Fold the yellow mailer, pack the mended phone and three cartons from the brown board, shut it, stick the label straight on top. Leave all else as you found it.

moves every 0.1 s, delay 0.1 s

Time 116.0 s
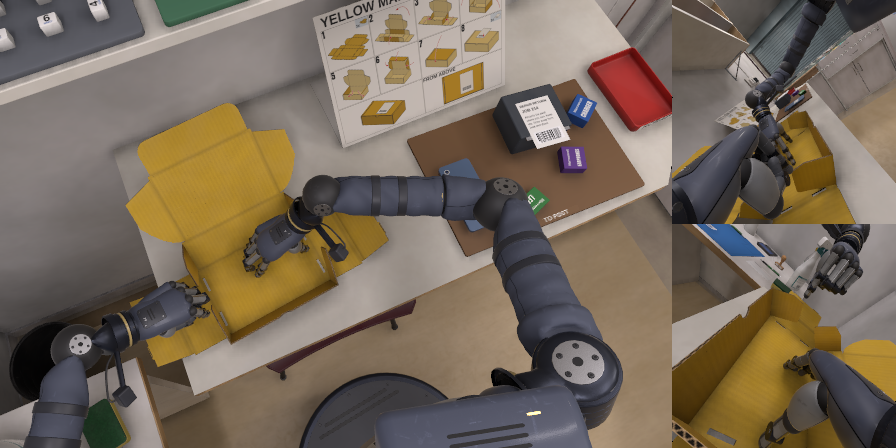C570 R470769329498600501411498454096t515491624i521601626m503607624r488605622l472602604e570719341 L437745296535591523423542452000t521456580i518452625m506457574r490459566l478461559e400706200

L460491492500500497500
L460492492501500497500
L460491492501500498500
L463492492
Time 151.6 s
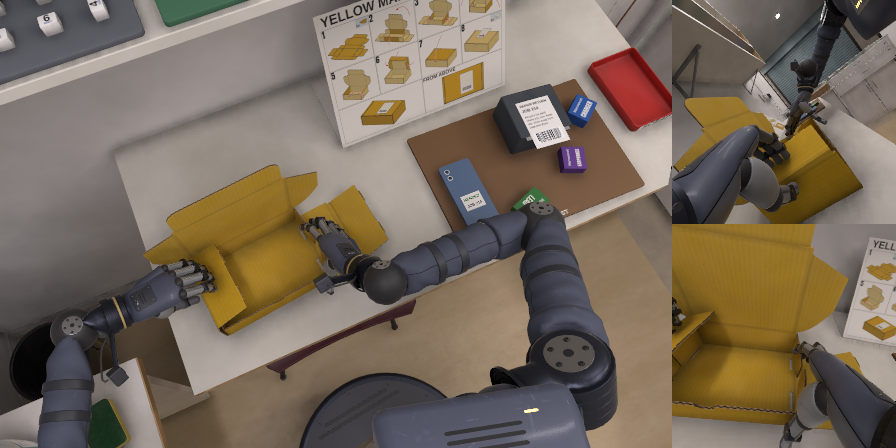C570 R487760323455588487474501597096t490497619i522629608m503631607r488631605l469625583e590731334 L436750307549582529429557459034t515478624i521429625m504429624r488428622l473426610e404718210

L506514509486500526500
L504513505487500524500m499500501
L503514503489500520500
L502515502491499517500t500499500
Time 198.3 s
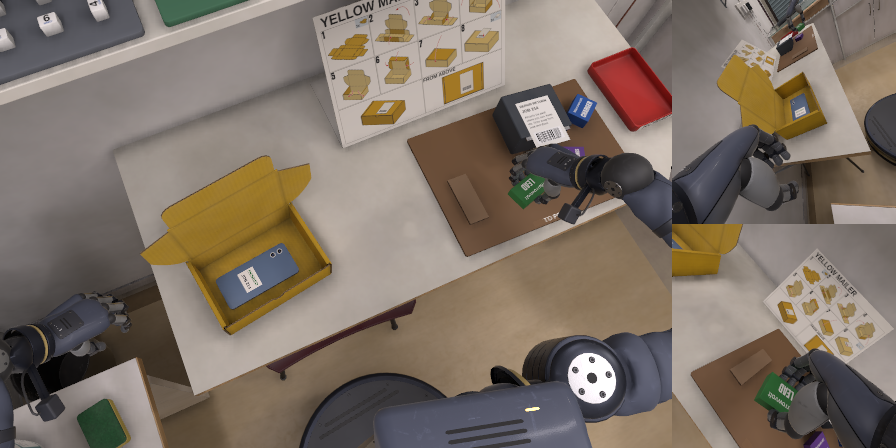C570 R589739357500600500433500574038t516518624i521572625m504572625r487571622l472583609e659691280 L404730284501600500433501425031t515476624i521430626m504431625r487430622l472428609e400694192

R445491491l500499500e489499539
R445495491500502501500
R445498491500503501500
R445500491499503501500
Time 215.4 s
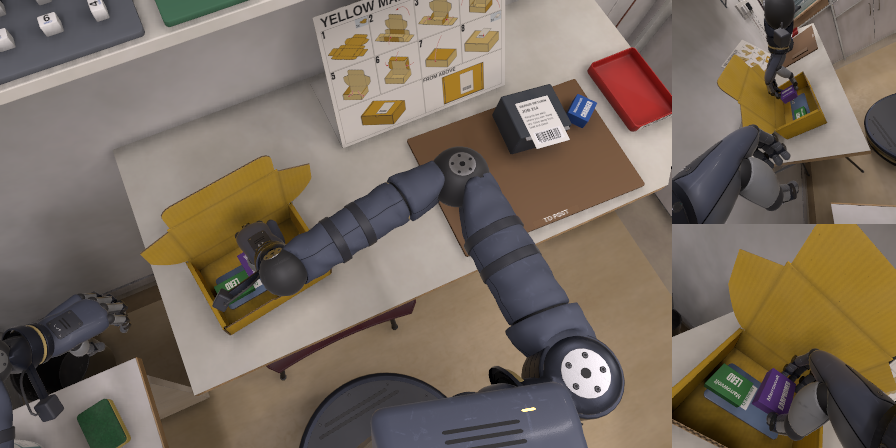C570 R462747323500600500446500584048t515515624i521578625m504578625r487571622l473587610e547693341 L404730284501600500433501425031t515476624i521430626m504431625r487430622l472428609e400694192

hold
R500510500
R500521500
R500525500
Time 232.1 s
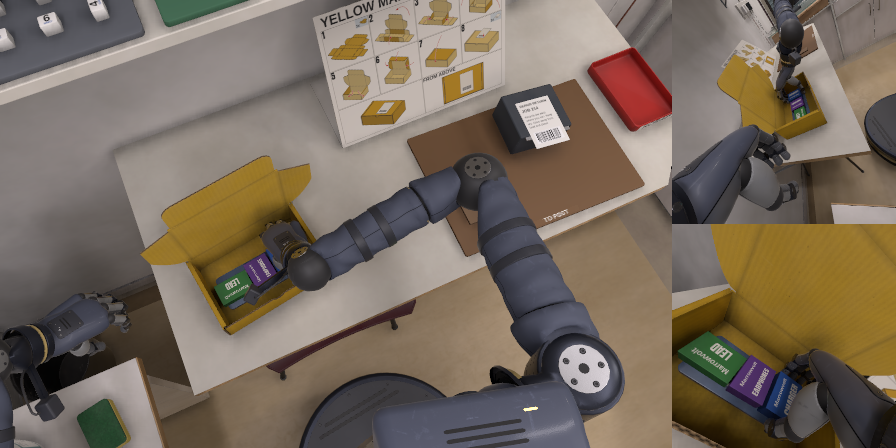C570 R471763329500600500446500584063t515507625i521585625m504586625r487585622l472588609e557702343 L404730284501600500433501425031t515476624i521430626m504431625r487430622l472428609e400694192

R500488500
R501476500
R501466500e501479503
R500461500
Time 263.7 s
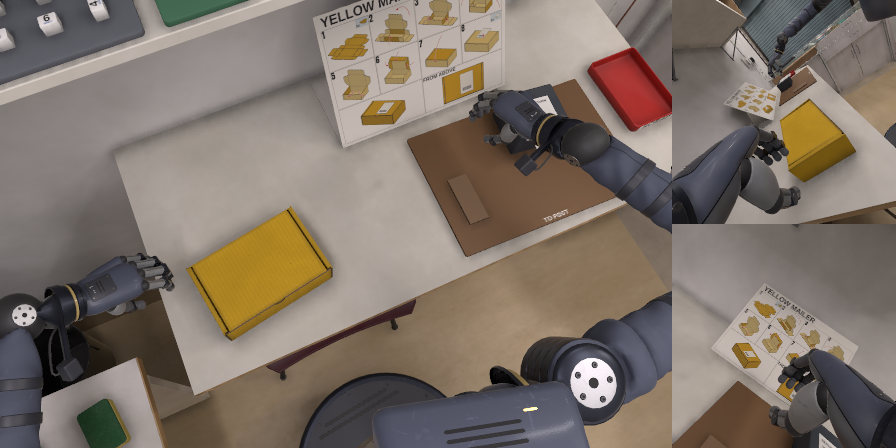C570 R572731388470593523451465580034t515522624i521571626m504571625r488572621l473574609e653691300 L418734302522597515421526445045t515483625i521423625m504423625r488422621l472421609e399699207

R549500533505500505500
R550499532506500506500
R549502518509500508500
R548505497513501512500e507534471
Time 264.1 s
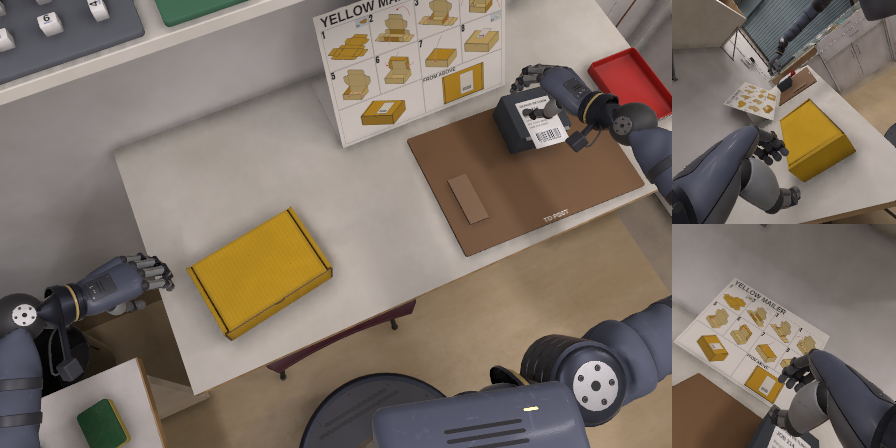C570 R594730403463588530455454577034t515522624i521572626m504571625r488572621l473574609e653693298 L418734302522597515421526445045t515483625i521423625m504423625r488422621l472421609e399699207

R545508479516501516500e506553454
R535511461518500519500
R526515451519500519500
R518521454517500517500e463584450
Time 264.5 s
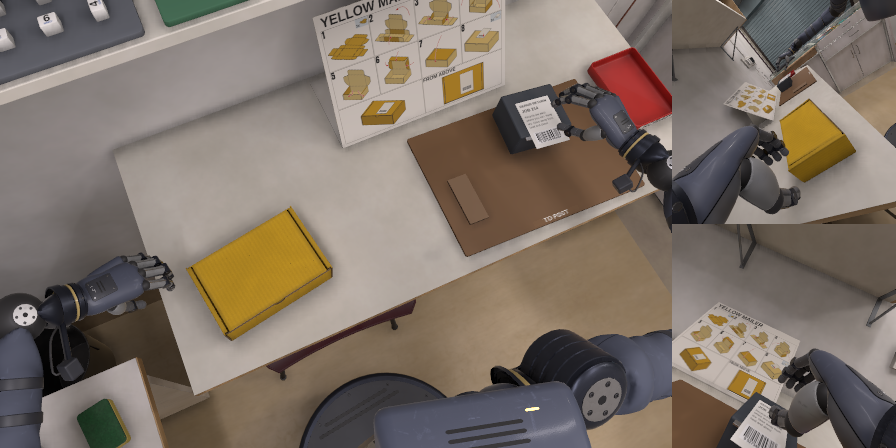C570 R612734392444566550471428563034t515522624i521572626m504571625r488572621l473574609e655714280 L418734302521597515421526445045t515483625i521423625m504423625r488422621l472421609e399699208

R512527465513500513500e459568468
R505532482507500507500e470541487
R502529494e484519498
R500516499e494507502
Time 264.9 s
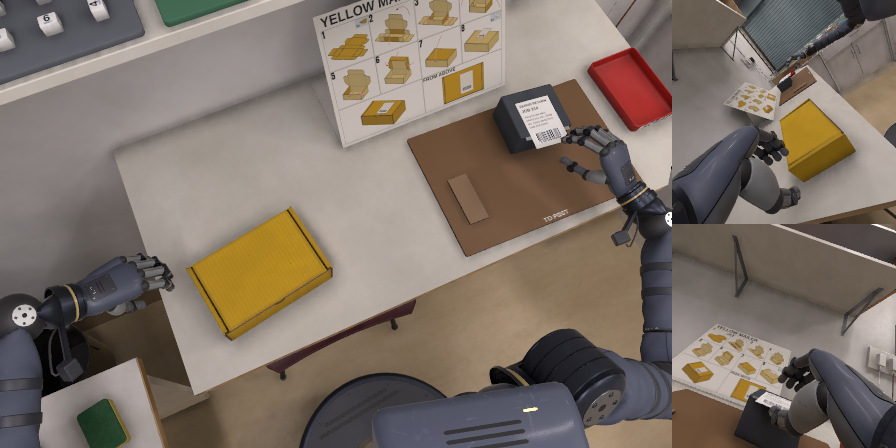C570 R616745381435547560485415551034t515522624i521572626m504571625r488572621l473574609e641742264 L418734302522597515421526444045t515483625i521423625m504423625r488422621l472421609e399699207

hold
R500500499
hold
hold
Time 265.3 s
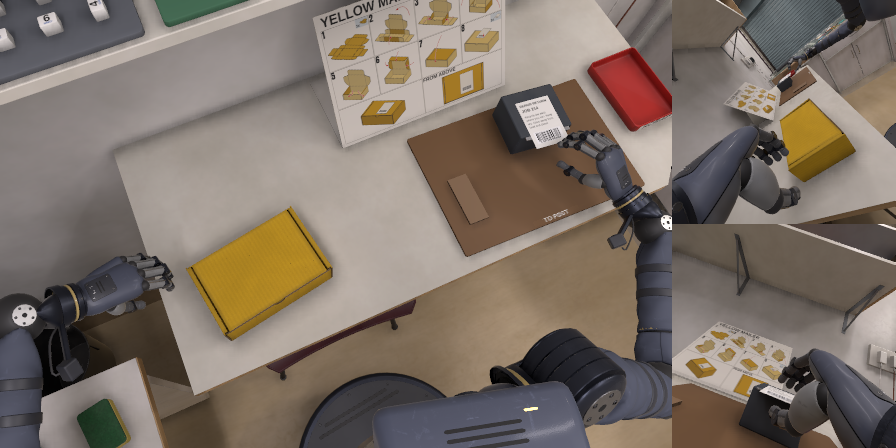C570 R616748380435547559484415551034t515522624i521572626m504571625r488572621l473574609e639744265 L418734302522597515421526444045t515483625i521423625m504423625r488422621l472421609e399699207

hold
R500500501 L500500501
R500501501
R500501501
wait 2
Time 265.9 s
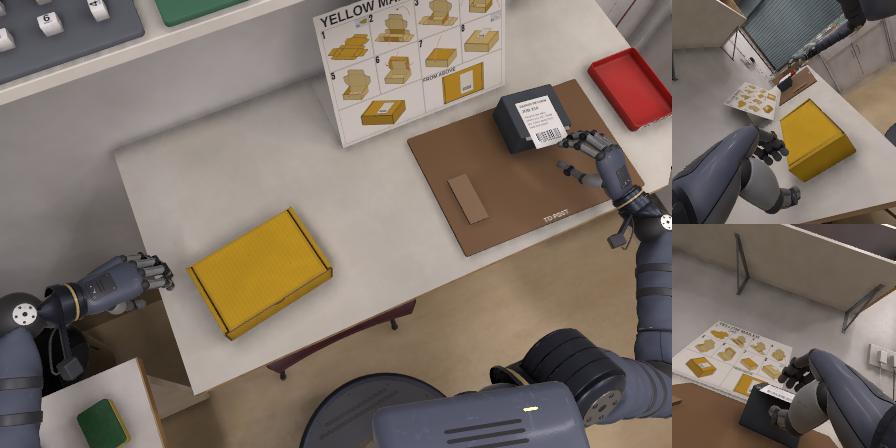C570 R616748381435548559484415551034t515522624i521572626m504571625r488572621l473574609e639744265 L418734302522597515421526445045t515483625i521423625m504423625r488422621l472421609e399699208

R496501510
R493502520
R493502522
R495502518
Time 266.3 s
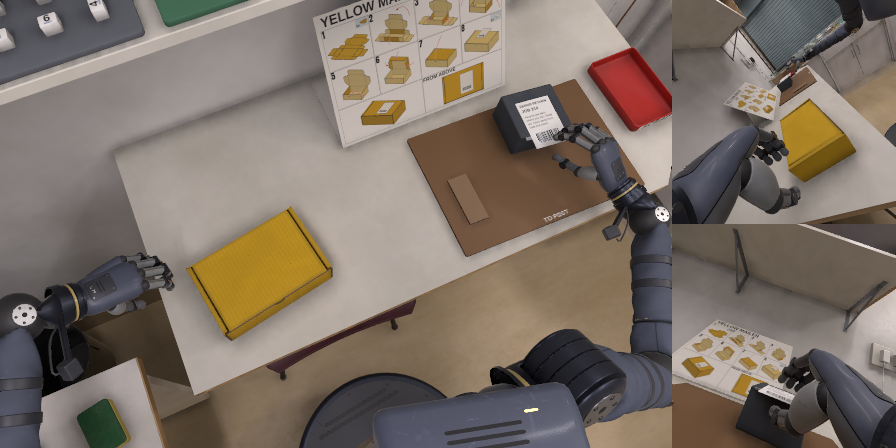C570 R614749386435547559484415551034t515522624i521572626m504571625r488572621l473574609e638745269 L418734302521597515421526445045t515483625i521423625m504423625r488422621l472421609e399699208

R497501511
R498499506 L500500499
hold
hold
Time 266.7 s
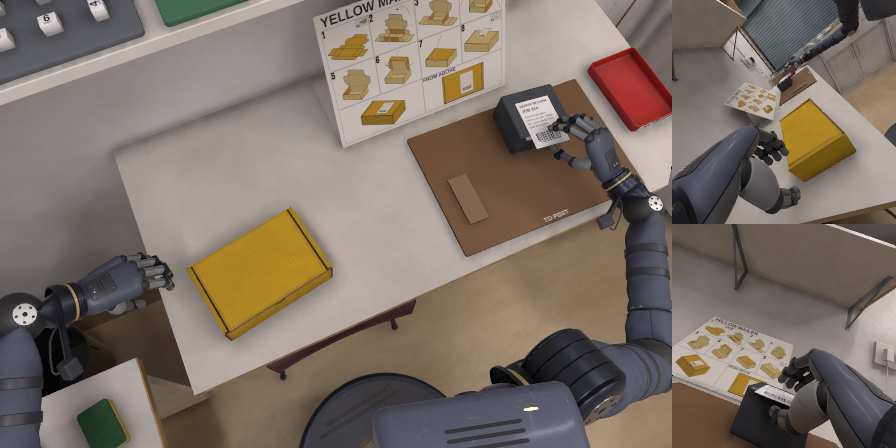C570 R612749391435548559484415551034t515522624i521572626m504571625r488572621l473574609e637745275 L418734302521597515421526445045t515483625i521423625m504423625r488422621l472421609e399699208

R500500500
hold
R500500500t500503501i500495500m500497501r500496500l500496500
Rt500504501i500494500m500496501l500495500
Rt500505500i500494500m500495500r500495500l500495500
Rt500506500i500494500m500494500r500495500l500495500
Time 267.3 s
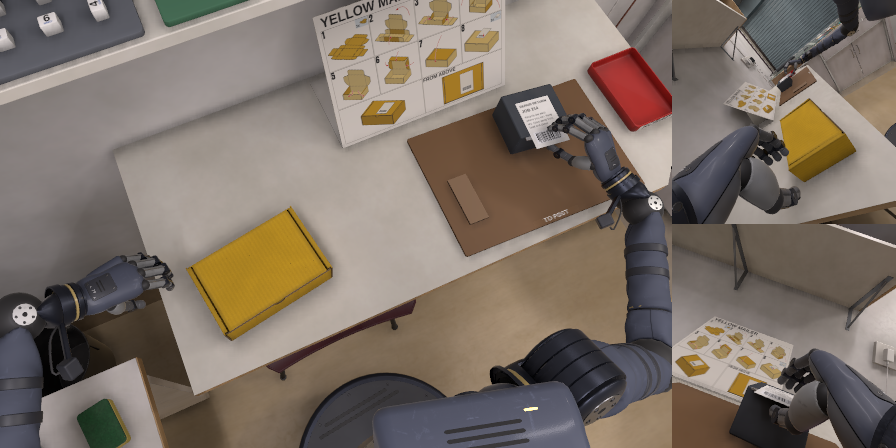C570 R612749391435548559484415551029t515524625i521568626m504569626r488569621l473571609e637745275 L418734302522597515421526445045t515483625i521423625m504423625r488422621l472421609e399699208

Rt500506500i500494500m500494500r500495500l500495500
Ri500494500m500495500r500495500l500495500
Rt500505500i500494500m500494500r500495500l500495500
Rt500505500i500494500m500494500r500495500l500495500
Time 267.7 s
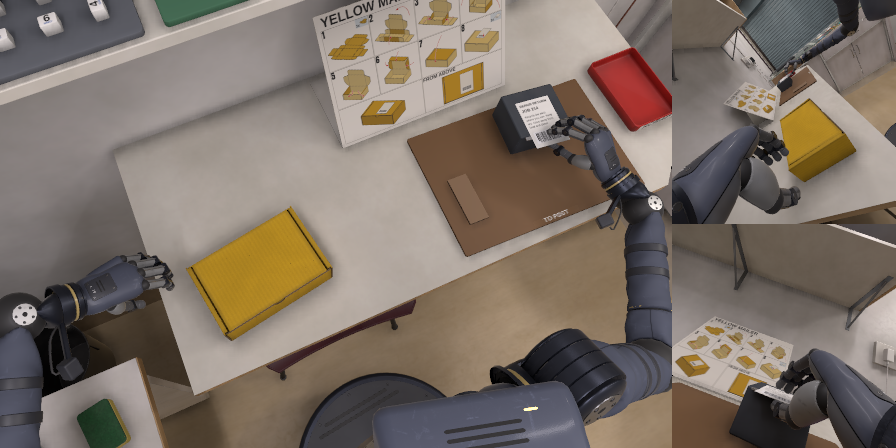C570 R612749391435548559484415551015t515531625i521561626m504562626r488563621l473565609e637745275 L418734302522597515421526445045t515483625i521423625m504423625r488422621l472421609e399699208

Rt500505500i500494500m500494500r500495500l500495500
Rt500506500i500493500m500494500r500495500l500495500
Rt500506500m500494500r500495500l500495500
Rt500506499r500495500l500495500
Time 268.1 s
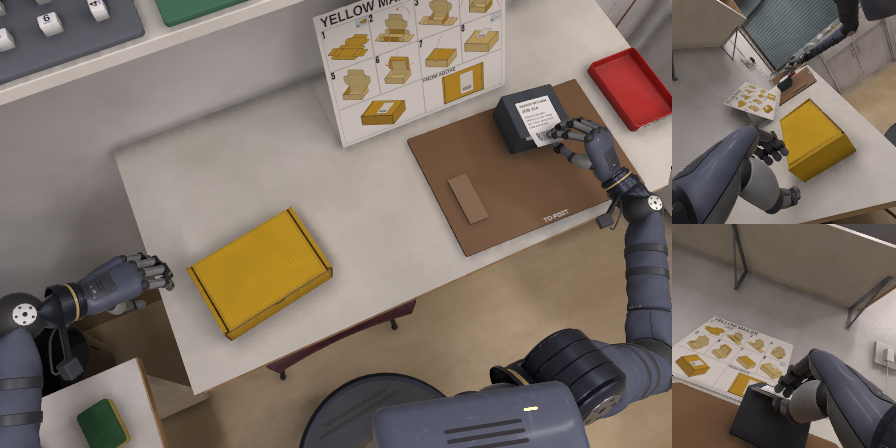C570 R612749391435548559484415551002t515537625i521554626m504555626r488557622l473559609e637745275 L418734302522597515421526445045t515483625i521423625m504423625r488422621l472421609e399699208

Rt500505498i500496498m500498498r500493500l500492500
Rt501511495i499494497m501496497r500498499
Rt502518493i499491496m501495497r501496498
Rt502519493r501496498
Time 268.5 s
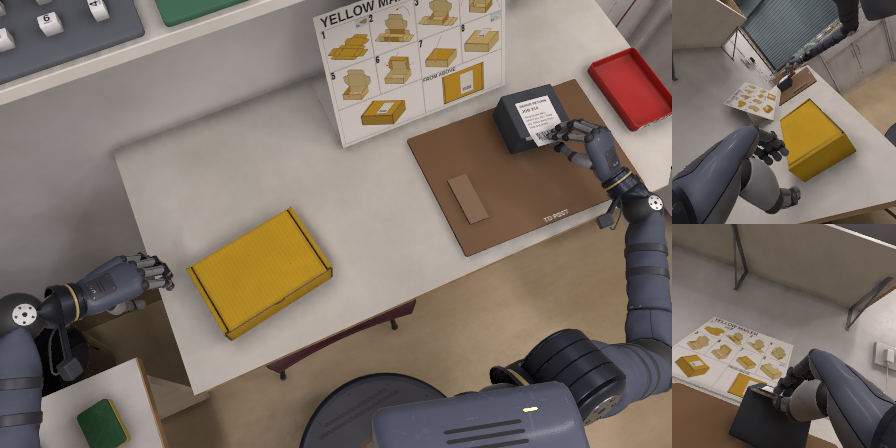C570 R612749391435547559484415550000t515538625i521550625m504553625r487554623l473551609e637745275 L418734302522597515421526445045t515483625i521423625m504423625r488422621l472421609e399699208

Rr501497499
Rt502516494i499491497
Rr501496498
hold
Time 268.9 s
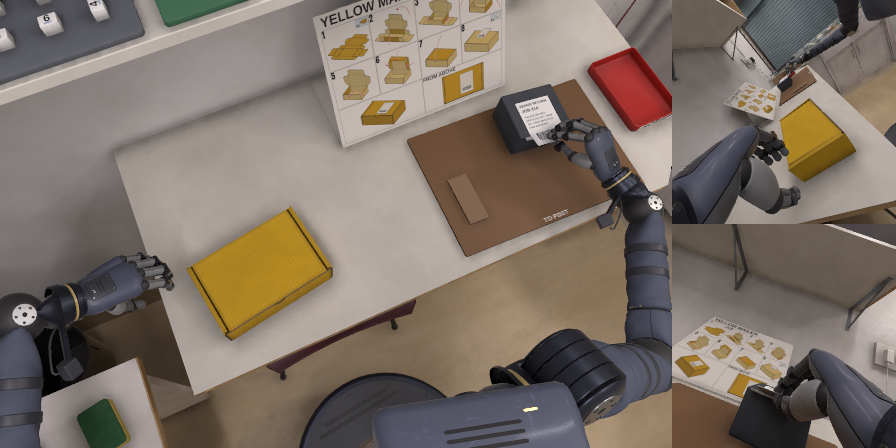C570 R612749391435547559484415550000t515540624i521551625m504553626r488554622l473549609e637745275 L418734302522597515421526445045t515483625i521423625m504423625r488422621l472421609e399699208

Rr500496498
R500501500
R500497500
R500493501
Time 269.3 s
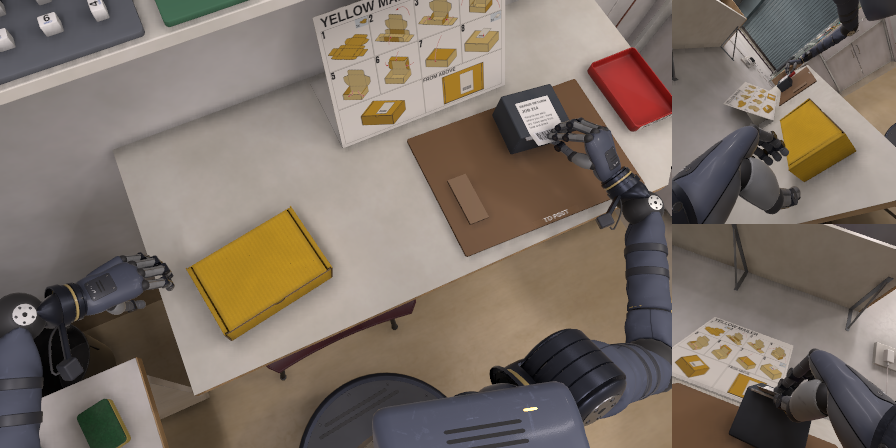C570 R612748391435547559484415550000t515540624i521550626m504553625r487554622l473549609e637745275 L418734302522597515421526445045t515483625i521423625m504423625r488422621l472421609e399699208

R500488502
R499482504
R498478506t502512495m500498498r500500501
R498475509t501510497i500492497m500498499r500501501e510486506
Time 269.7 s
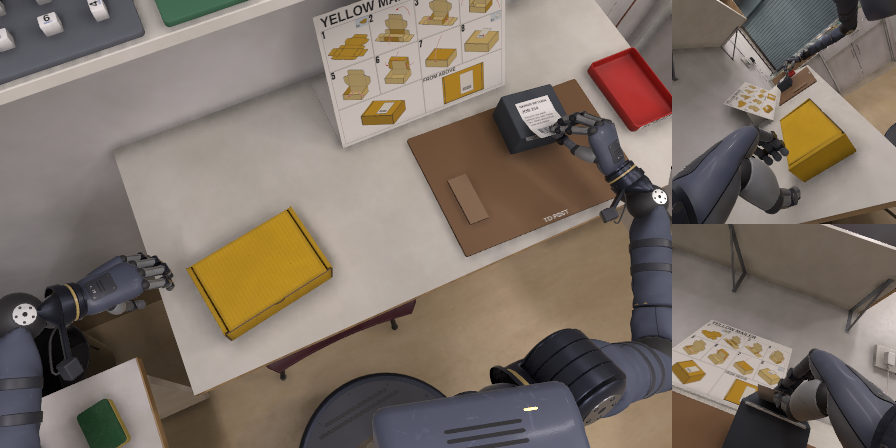C570 R612742392435548559484415551000t515540624i521551626m504552625r488550620l473549609e639743276 L418734302522597515421526445045t515483625i521423625m504423625r488422621l472421609e399699208

R498473511
R497472511500501500500r500499500
R496471509500502500500i499493497
R493473505500503500500
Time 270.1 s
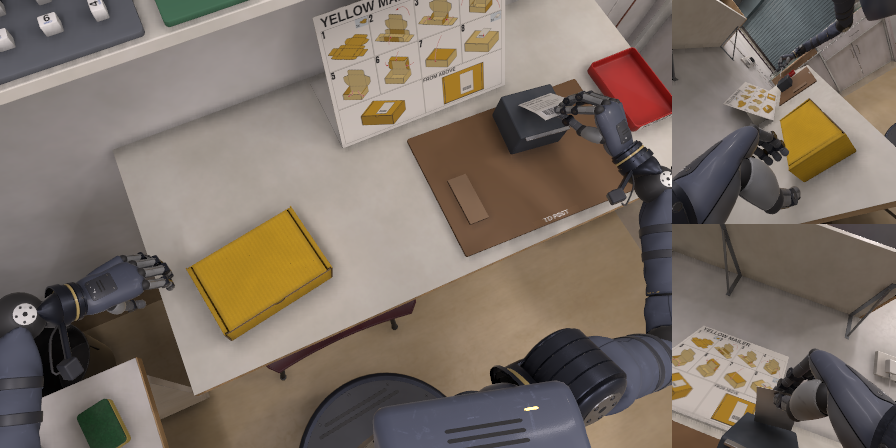C570 R611730397436548560485415551000t515540624i522550626m504553625r488551621l473549609e643737279 L418734302521597515421526445045t515483625i521423625m504423625r488422621l472421609e399699208

R474483497499503500500
R454492489499502500500
R444496486499502499500r500499500
R443497485498503499500t502511496i499491497
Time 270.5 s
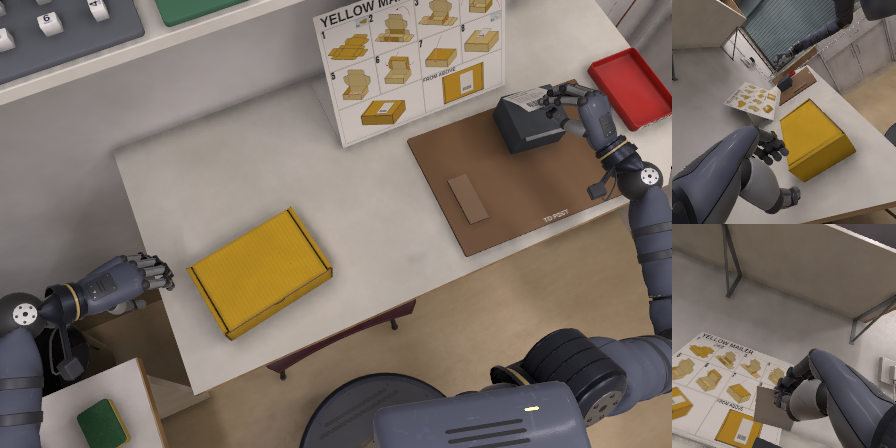C570 R597724395438549561486416553000t515541624i521551626m504553625r488550621l473549609e646733278 L418734302521597515421526445045t515483625i521423625m504423625r488422621l472421609e399699208

R443497485498503500500t502513495i499490496m500496498
R446497485498502500500t502515494r500499499
R457498488498502500500e515459521
R466499491e515447528
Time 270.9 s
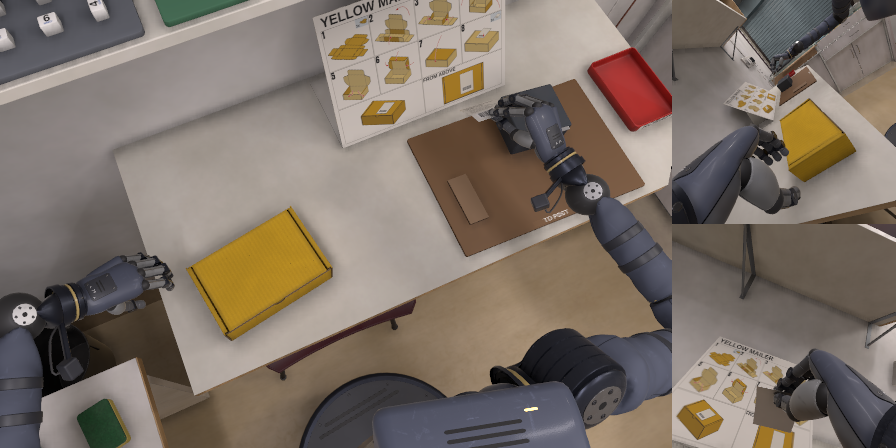C570 R573723388441552562488418556000t516541624i522551626m504553625r488549621l473549609e651725280 L418734302521597515421526445045t515483625i521423625m504423625r488422621l472421609e399699208

R469497491499500500500e508450531
R467498489e501455533
R459499484498496500500t502511496i498491496r500501501e494459537
R452500479498493500500t502509497i498492497m500497499e487463542
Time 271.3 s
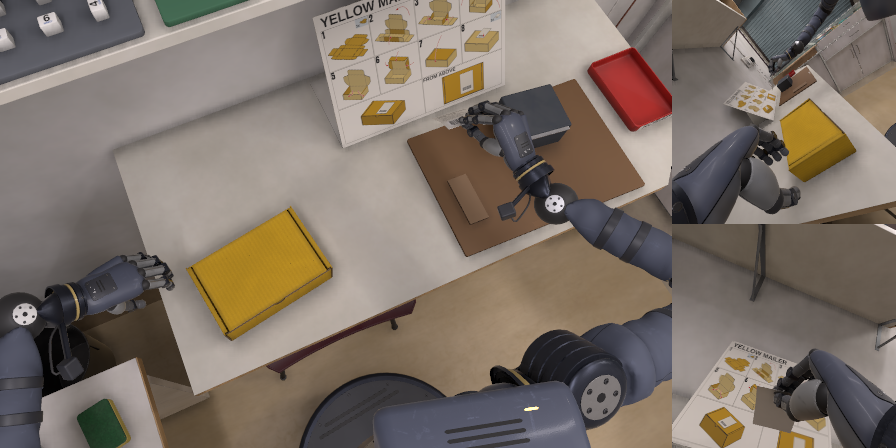C570 R558722383441553561488419558000t516541624i522551626m504553625r488549620l473549609e654703293 L418734302521597515421526445045t515483625i521423625m504423625r488422621l472421609e399699208

R450502475498492499500e483471541
R451503471498491499500e479481537
R453503468499491500500r500499500e478490534 Le501501500
R454504467499491500500e476499533 Le501501500
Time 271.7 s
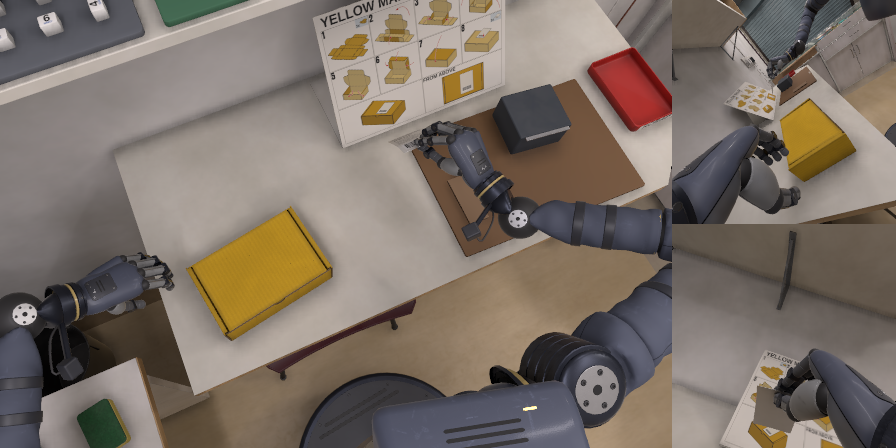C570 R536723371434554552480421558000t515540624i521551626m504553626r488550621l473549609e647690310 L418734302521597515421526444045t515483625i521423625m504423625r488422621l472421609e399699208

R454505466498492500500e472503533
R454505466499492500500e468504534
R453504466499493500500r500499500e460503537
R453504466499495499500
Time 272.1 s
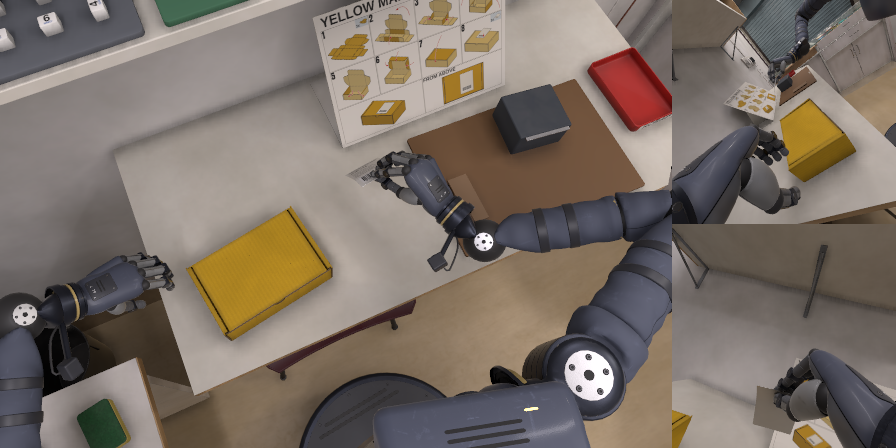C570 R516725355428555542473422556000t515540624i521551626m504553626r488549621l473549609e634691325 L418734302521597515421526444045t515483625i521423625m504423625r488422621l472421609e399699208

R454505465499496499500
R454505465499497500500
R454504466499498500500e434512527
R454505466499498499500e432512521
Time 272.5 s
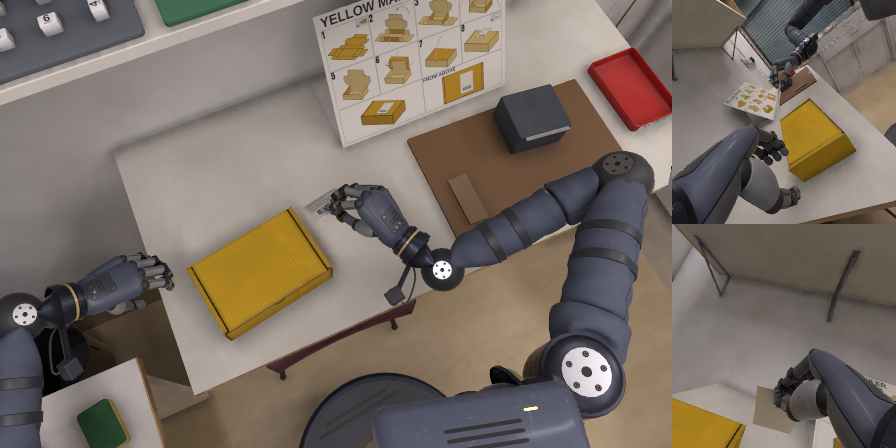C570 R495727339426556537470423556000t515540624i521551626m504553626r488548621l473549609e611694340 L418734302521597515421526445045t515483625i521423625m504423625r488422621l472421609e399699208

R453505465499498499500r500499500e431514514
R453504465498498500500e432517506
R454504465499498500500e434515500
R461503469499498500500e444512495
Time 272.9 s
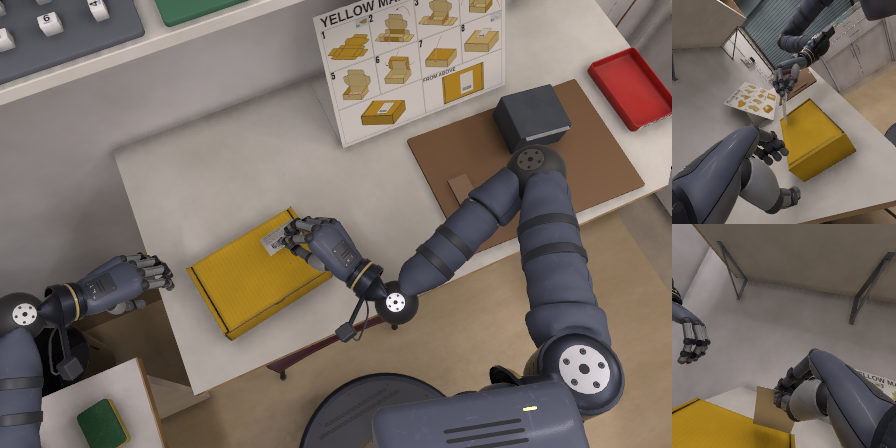C570 R475729324426557534468424557000t515540624i521551626m504553626r488547621l473549609e580700346 L418734302521597515421526445045t515483625i521423625m504423625r488422621l472421609e399699208

R478501483
R494500495r500499500
hold
Rt501509497
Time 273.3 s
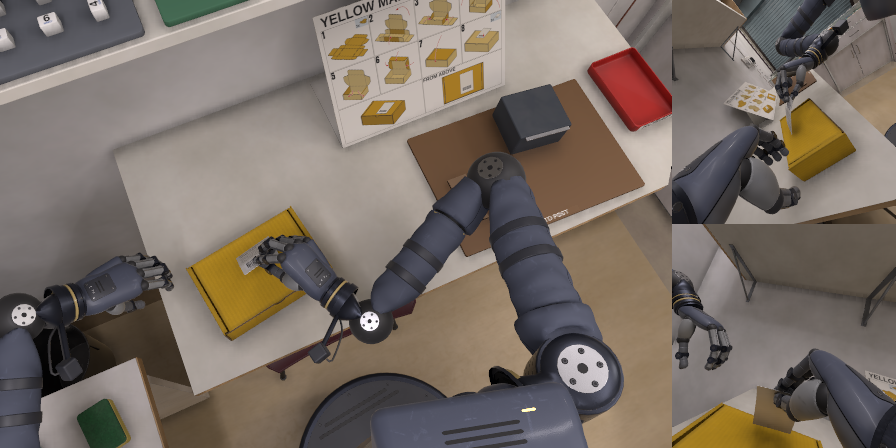C570 R466730317425558533467425557000t515540624i521551626m504553626r488547621l473549609e565704345 L418734302522597515421526445045t515483625i521423625m504423625r488422621l472421609e399699208

Lt502500500i500499501
Lt521490500i500488500m500493501r500498501
R500500500 Lt545469490i502466495m499472502r499486501l498494499
Lt551447473i504446480m500451495r497464497l494483496
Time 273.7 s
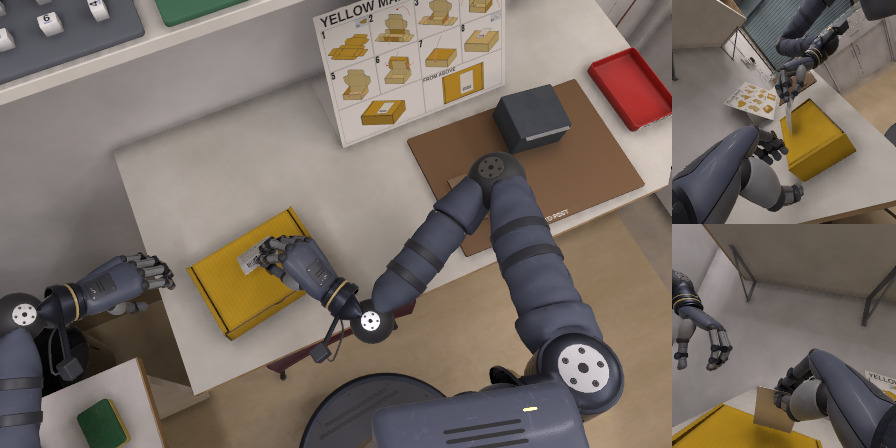C570 R467730317425558533467425557000t515540624i521551626m504553626r488546621l473549609e565704345 L418734302522597515421526445047t527479625i521416626m504418626r488421622l472421609e399699208

Lt531435458i505451475m500438479r496446484l491469487
Lt502442457i503473482m501459481r496455481l491467481
Lt485463473i501490492l494477483
Lt485482488i501494494m500490491r499490492l497489490
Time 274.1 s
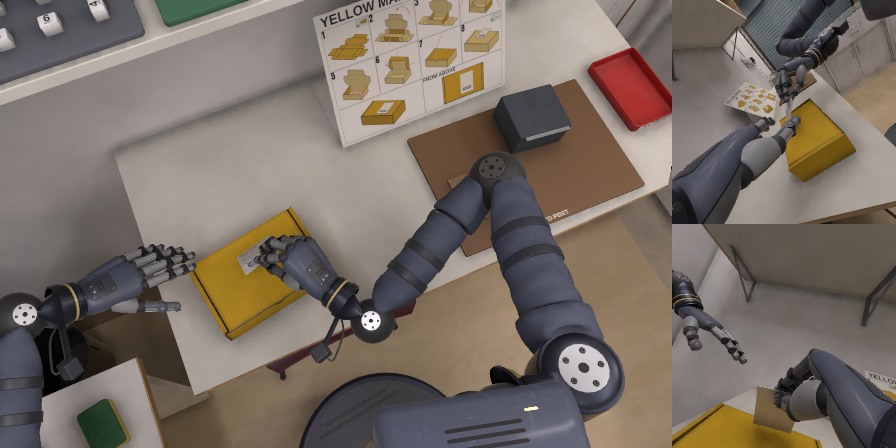C570 R467730317425558533467425557000t515540624i521551626m504553626r488546621l473549609e565704345 L418734302522597515421526445033t569407580i526362602m504355610r483365607l463386594e399699208

Lm500493493r499492492l498494494
R501503500 L502505501t496498501
R501511499 L508520502502501500500t498499501
R501519498 L514534502503502500500m500499499l500499498
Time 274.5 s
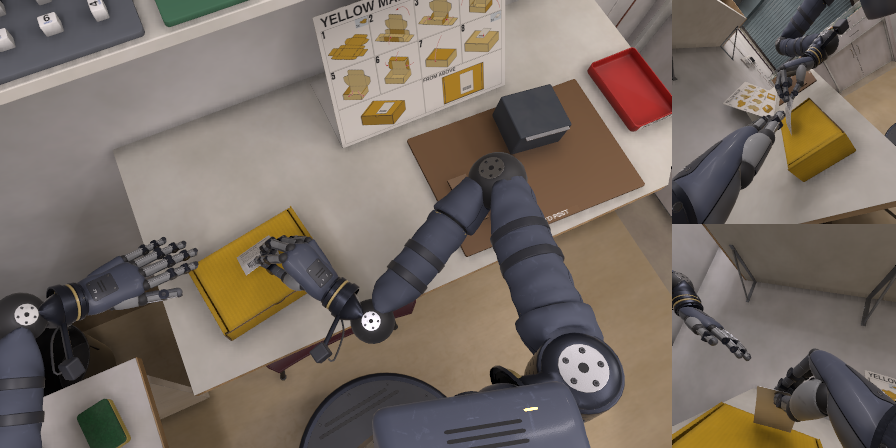C570 R467731317425558533467425557000t515540624i521551626m504553626r488546621l473549609e565704345 L419736303522596515421526445029t556396574i527357597m504347603r482356598l460377586e399699208

R503522496501501500500 L516539503503502499500t501500500
R505521493502501501500 L514534503503501499500t499500500
R505520492503500502500 L508519501
R505520492504500503500e495514495 L503505500t499500500l500498498
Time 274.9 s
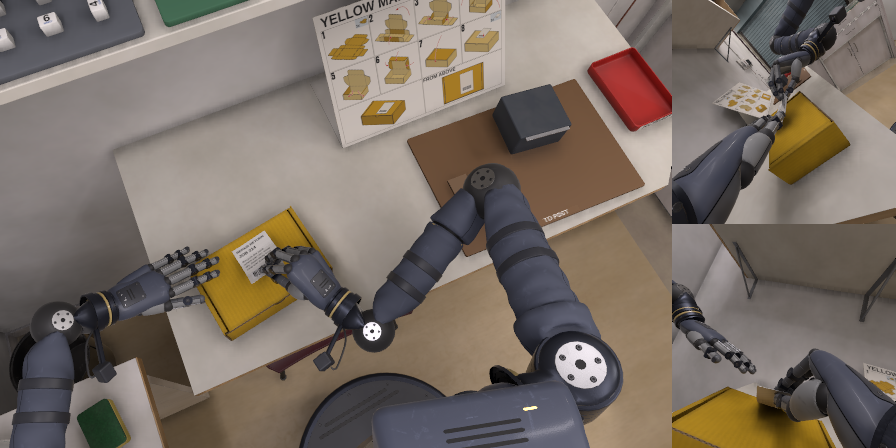C570 R468740315425556534468423556000t515540624i521551626m504553626r488546621l473549609e565711343 L425751304523596518420529448030t556396574i527357597m504346602r482355597l461378587e400706208

R505519494504500503500e497514495
R503515496503500502500e502516495 Ll499498498e499496500
R501508498e503511496 Ll499499498
Ri499491496r500499499
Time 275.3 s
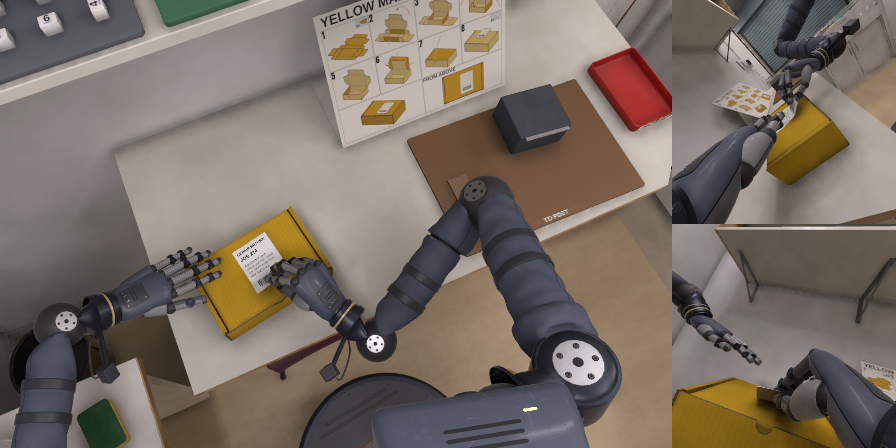C570 R470747313423552537471419551000t515540624i521551626m504553626r487547622l473549609e564717341 L425751304523596519420529448030t555396574i527357597m504346602r482355597l460377585e400706208

hold
hold
R500486500m500498499r501498499 Ll500498498
R500474500t502511496
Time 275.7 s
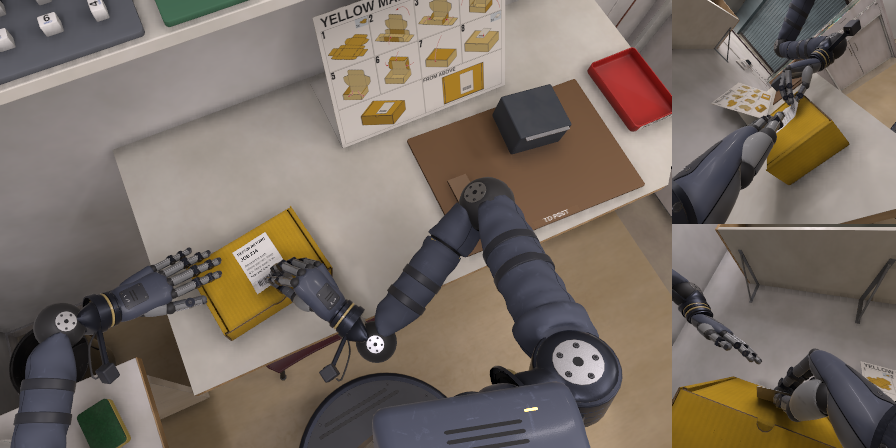C570 R470747313423552537471419551000t515540624i521550625m504553626r487547621l473549609e564718340 L425751304523596519420529448030t555396574i527357597m504346602r482355597l460378587e400705208

R500479498500502500500t502509497
R500494497500504500500r500501500e496509496 Ll500499498
R499508498500503500500e501520492
R499516500
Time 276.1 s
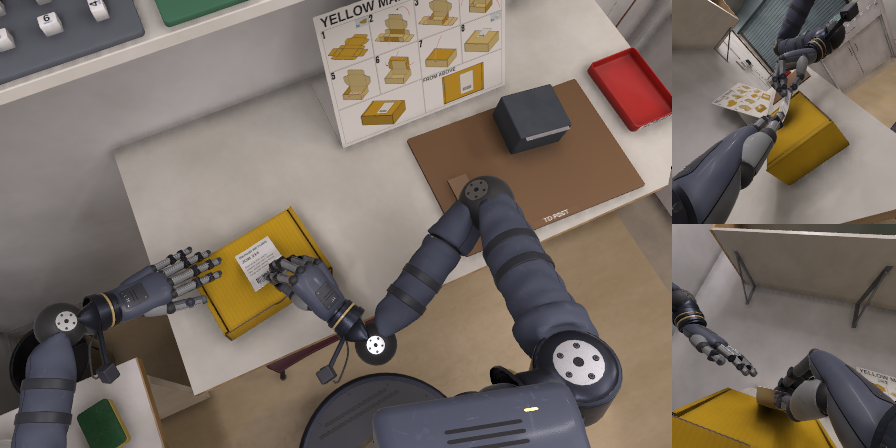C570 R470741312424552540472420553000t515540624i520550625m503553626r488546620l473549609e564717341 L425751304523596519420529448030t555396574i527357597m504346602r482355597l460377586e400705208

R500517500 Ll500499499
R501514499
R500508499 Ll499498498
Ll499498498
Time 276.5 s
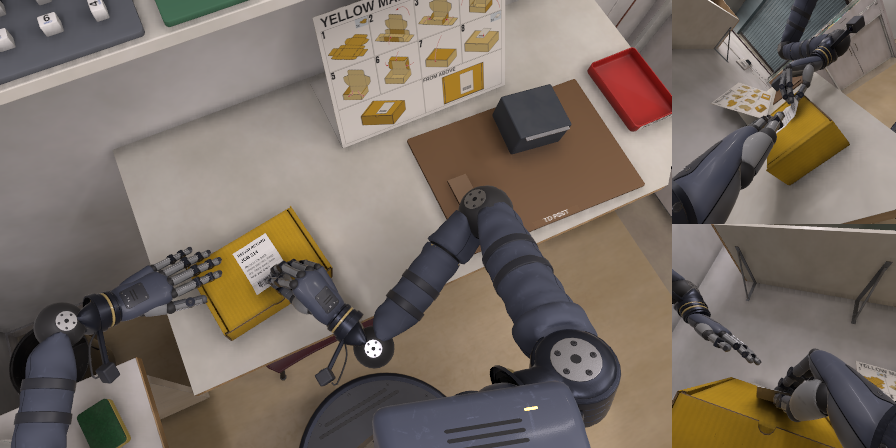C570 R470747312425552540473419553000t515540624i520550625m503553626r488547621l473549609e565723338 L425751304523596519420529448030t555396574i527357597m504346602r482355597l460377586e400705208

R500501500500500500500
hold
L503501502l500501500
L517505510l500501501
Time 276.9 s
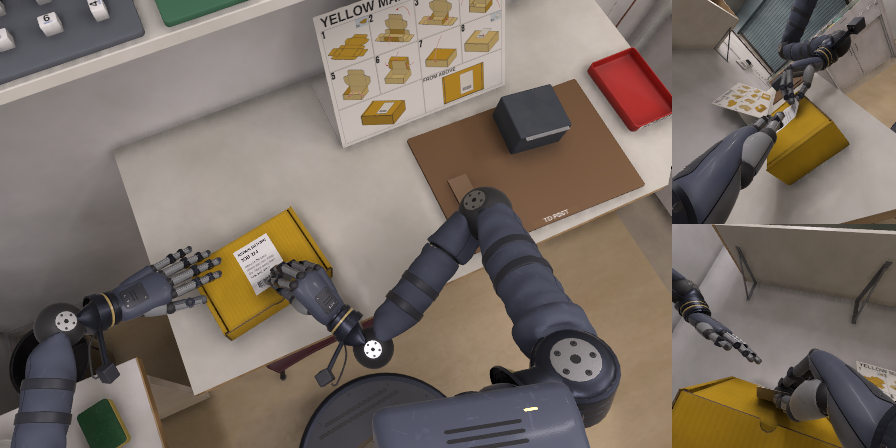C570 R470747312424552540473419552000t515540624i520550625m503553626r488547621l473549609e565724338 L425751304523596519420529448030t555396574i527357597m504346602r482355597l460376584e400705208

L532509518
L537512521
L534513520
L522514513
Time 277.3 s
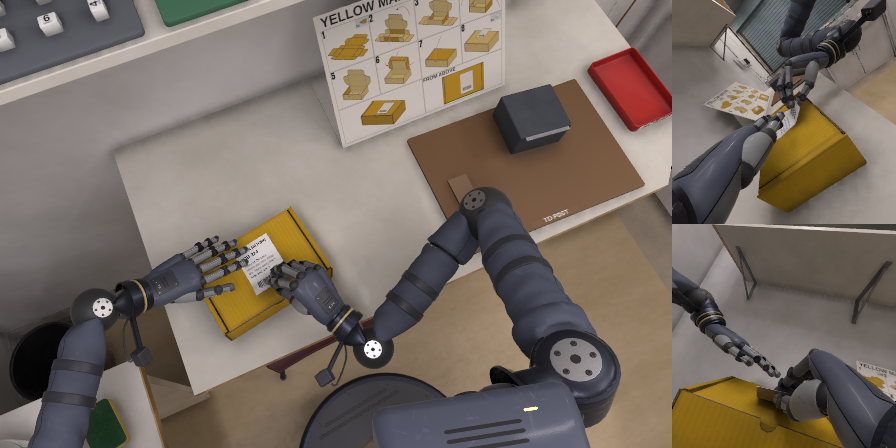C570 R470747312425552540473419552000t515540624i520550625m503553626r488547621l473549609e565724338 L438756312523596518420529448030t555396574i527357597m504346602r482355597l460377585e401709214

Rt501509497i500492497 L509515505
Rr500498499 L502516500e501503501
L500515500
L499512500
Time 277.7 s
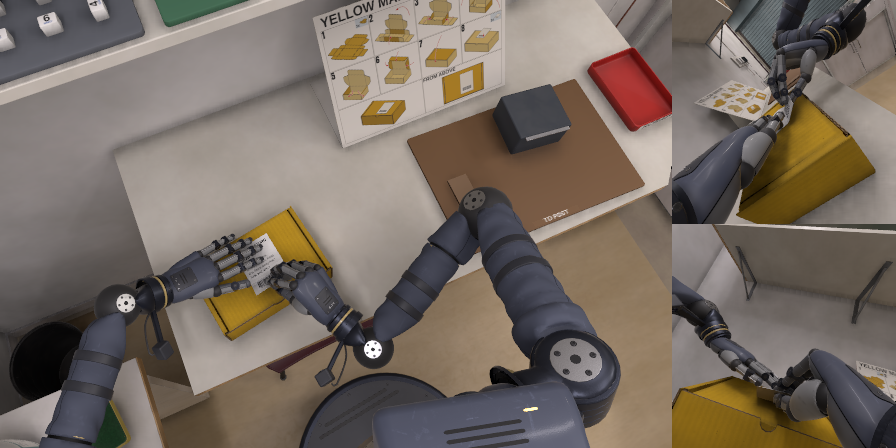C570 R470747312425552540473419552000t515540624i522550625m503553626r487547621l473549609e565724338 L442762314523596519420529448030t555396574i527357597m504346602r482355597l460377585e402712218

L500510499
L499509499
L499510499i500501501m500501501
hold
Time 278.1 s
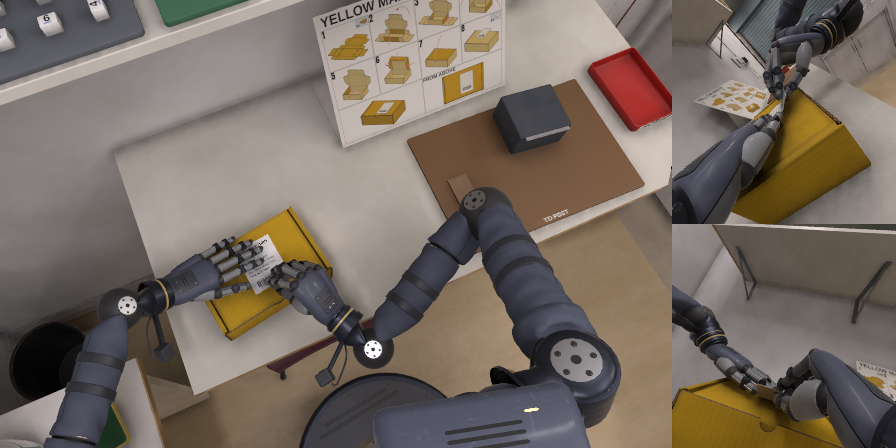C570 R470747312425552540473419552000t516540624i522551626m503552625r487547621l473549609e565724338 L442766314524595520420531448032t555396574i527354594m505344599r482354596l460377585e403714218

Lm500503504r500502503
Li500504505m500505505
Lm500505506r501503504
Li500505506m500506506r500502503
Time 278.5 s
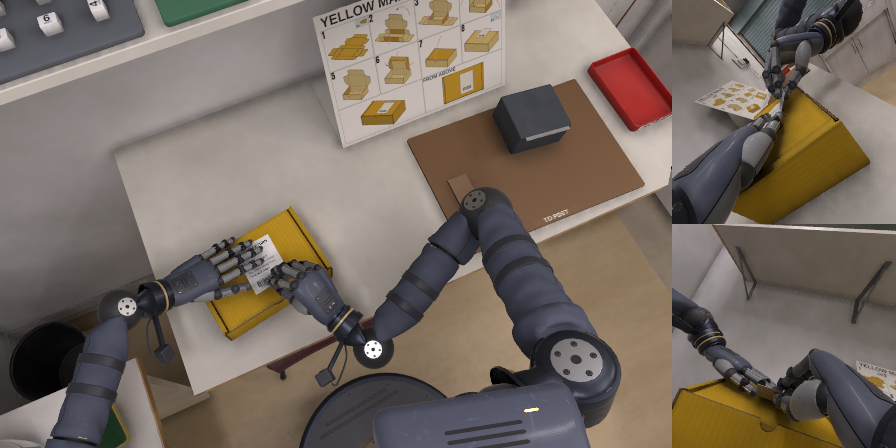C570 R470747312424552540473419552000t516540624i522551626m503552625r487547621l473549609e565724338 L442766314524595521421532448033t555396574i527354593m504344598r482353595l460377585e403714218

L499506500i500506507m500505506
Rt500509497m501500500r501497499
Li500507508r500503504
Rt500506498i499494498r501498499 Lm499506507r500504504
Rt500502499i500498499m499500500r500500499 L499506499i500508508m499506507r500504504
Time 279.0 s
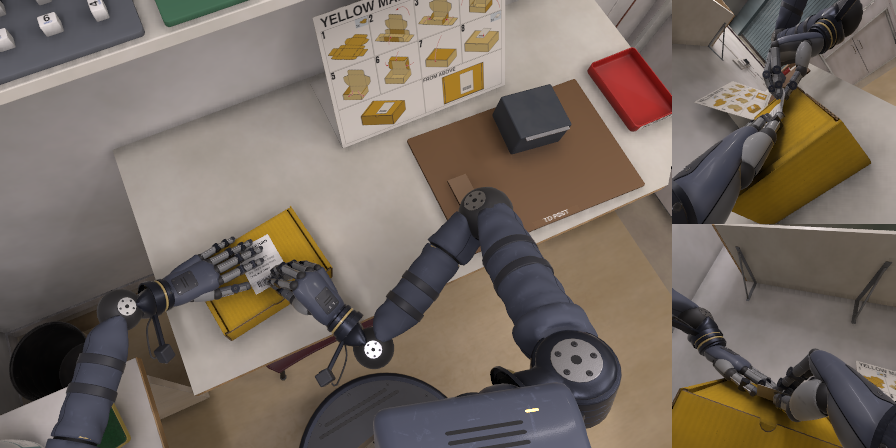C570 R470747312424552540473419552000t516540624i522551626m504553625r488547621l473549609e565724338 L442766314525595521421532448032t555396574i527354594m505344599r482353596l460377585e403715218

Rt500499500i500501500r500501500l500501500 Li500508509m499507508
Rt500498500i500502500m499502500r499503500l500503500 Lm499507508r500504504
Rt500497500i500504500m500504500r500504500l500504500 Lm499507508
Rt500496500i500505500m500505500r500505500l500505500 Li500508508m499507508
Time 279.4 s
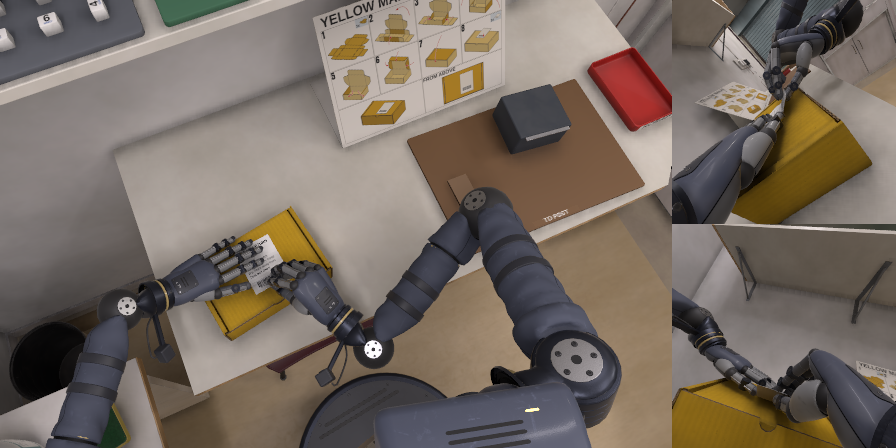C570 R470747312424552540473419552000t515538625i522552626m503553625r487548621l473550609e565724338 L442766314525594521421533449031t555396574i527356596m505345600r482355597l460377585e403715218

Rt500491500i500511500m500509500r500510500l499511500
Rt500491499l500508500 Li500508508m499508508
Rt500493499m501505500r500510501l500507500 Lm499508508r501504503
Rt500496499i499502500l500505500
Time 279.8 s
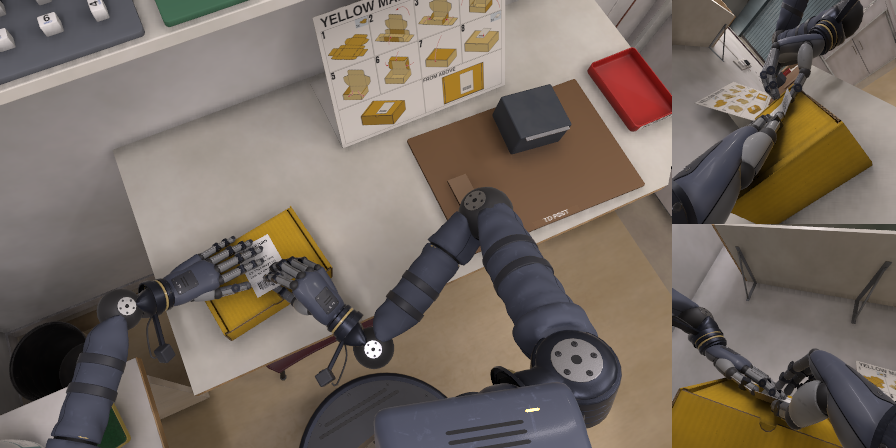C570 R470747312424552540473419552017t515529625i522561625m503562625r487557621l473560609e565724338 L442766315525594521421533449030t555396574i527356596m504346601r482355597l460377585e403715218

Lm499508509r501504504
Rt501500500 Lr500503504
Rt501501500l500501500 Li499507508
Rt501502500 Lr500504505
